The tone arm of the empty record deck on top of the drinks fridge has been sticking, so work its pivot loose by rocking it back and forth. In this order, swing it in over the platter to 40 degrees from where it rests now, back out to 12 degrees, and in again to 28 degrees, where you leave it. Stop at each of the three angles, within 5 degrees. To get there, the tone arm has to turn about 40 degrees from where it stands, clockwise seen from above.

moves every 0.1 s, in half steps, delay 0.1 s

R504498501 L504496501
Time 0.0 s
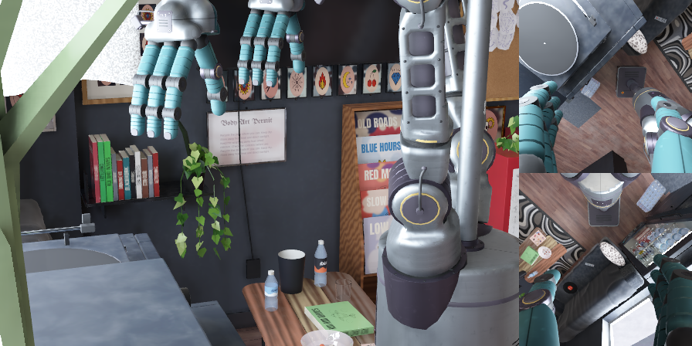C515 R512565747500600499453499411202t500381732i537616735m500616735r463616735e616505779 L465572638500600500546500589202t500620732i537383734m500383734r463383734e574506623

Li500497499r500497499
Li500483493r500483493
Li500472487r500472487
Li500464478r500464478
R507496503 Li500474482r500474482
Li500481485r500481485
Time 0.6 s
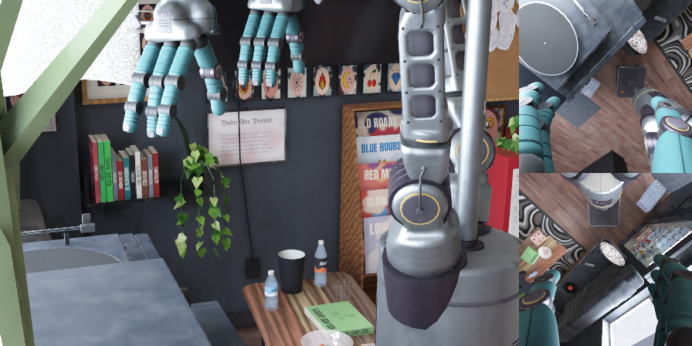C515 R512565747500600499453499412202t500381732i537616735m500616735r463616735e616505779 L465572638500600500546500589202t500619732i537345714m500383734r463345714e574506623

hold
L505496503
Lt500499500m500501500
L501498504500504500500t500494500m500506500
L495502503500512500500t500489500m500512500
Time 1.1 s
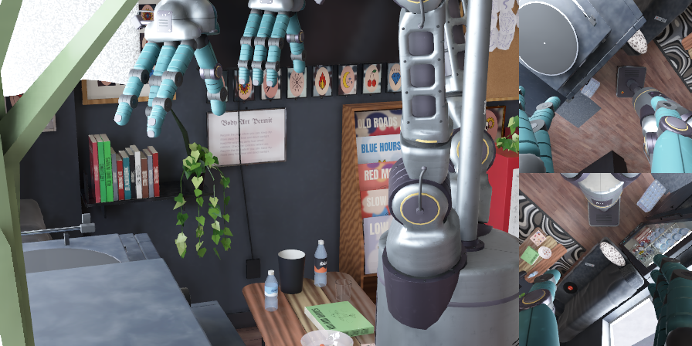C515 R512565747500600499453499412202t500381732i537616735m500616735r463616735e616505779 L465572638500600500546500589202t500619732i537336706m500384735r463336706e574506623

L483508506500526500500t500489500m500512500
L469514509500542500500t500491500m500511500
R502498501 L455520511500552500500t500493500m500511500
L447524512500558502500t500494500m500511500
L445530511499560502500t500493499m500511499
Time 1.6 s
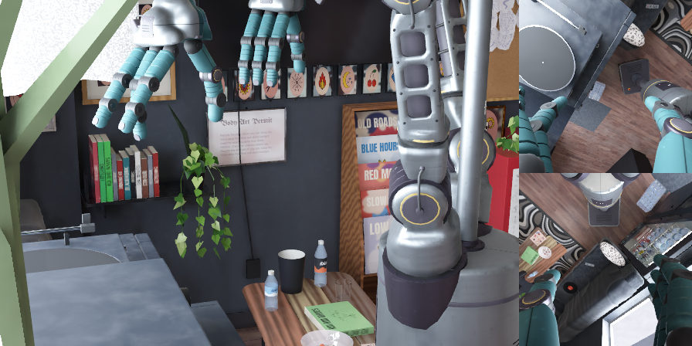C515 R512565747500600500453499411202t500381732i537616735m500616735r463616735e616505779 L457576639501600501572499569171t500604733i537336706m500404735r463336706e564507625

L447532510499560502500t500493499m500511500
L449532510499558502500t500492499m500512500
L447532510499556502500t500492500m500513500
L447532512499558504500t500491500m500512500
L448534514499558504500t500491500m500512500
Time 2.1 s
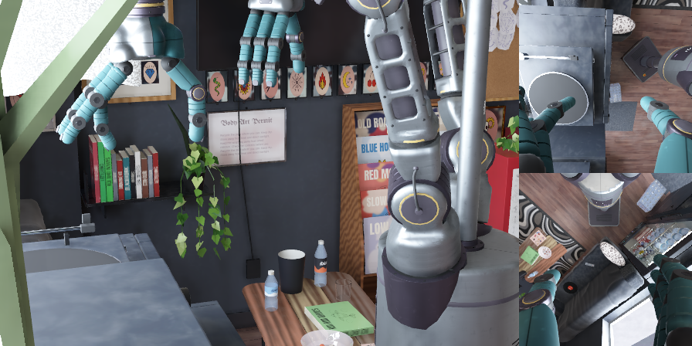C515 R512565747499600500453499411202t500381732i537616735m500616735r463616735e617505779 L441586642501600500599499517138t500591732i537336706m500425734r463336706e550510628

L448534514499558504500t500490500m500512500
L448534514499558502500t500490500m500512500
L448534516499558502500t500490500m500512500
L450536516499558504500t500489500m500512500
L451536518499558504500t500489500m500512500
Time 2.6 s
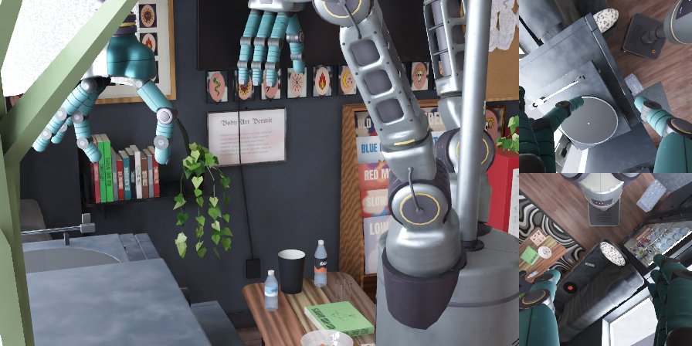C515 R512565747499600500453499411202t500381732i537616735m500616735r463616735e617505779 L429594646502600500595498469109t500579732i537336706m500441734r463336706e537514631

L451534518501558504500t500490500m500512500
L451534520501558504500t500489500m500512500
L451534518499558504500t500488500m500512500
L453534517499558504500t500488500m500512500
L457528518499556504500t500488500m500512500
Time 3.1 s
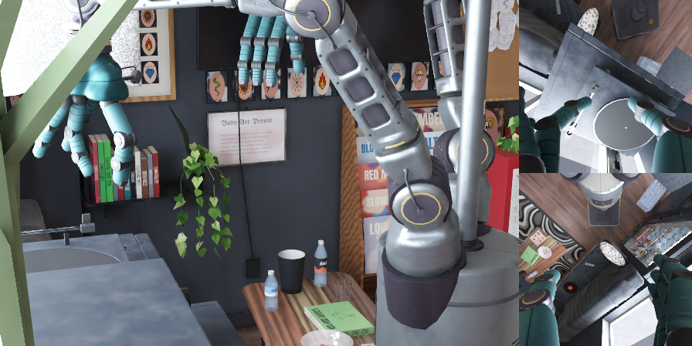C515 R512565747499600500453499411202t500381732i537616735m500616735r463616735e617505779 L415604650501600500566499425074t500562732i537336706m500460735r463336706e523521634

L467524516501552504500t500488500m500511500
L474518512499544504500t500488500m500505500
L484512510499532504500t500488500m500504500
L492504508499520504500t500487500
L499500504500510502500t500487500
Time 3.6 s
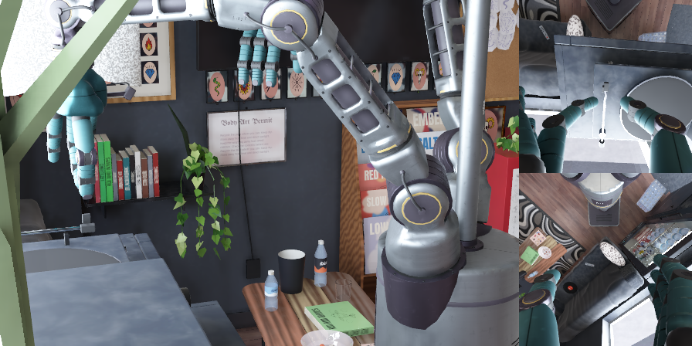C515 R512565747500600499453499411202t500381732i537616735m500616735r463616735e617505779 L407610653500600500531500405042t500543732i537336706m500473735r463336706e517525635

Lt500487500
Lt500498499i500501501m500505499r500501501
Lt500494497i500507506m500513495r500507506
Lt500498500i500500501m500501500r500500501
Lt500494499i500503503m500503499r500503503
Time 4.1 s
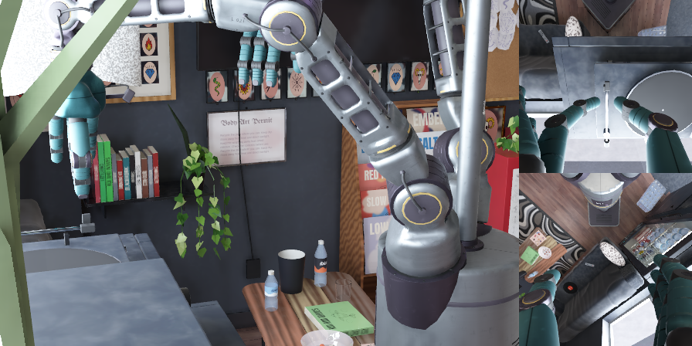C515 R512565747500600499453499412202t500381732i537616735m500616735r463616735e617505779 L406610653500600500529500404023t500532731i537339709m500481732r463339709e517525635

Lt500491498i500510508m500507497r500510508
Lt500502501i500498498m500495502r500498498
Lt500502502m500491503
L506494501t500503502
L507492503
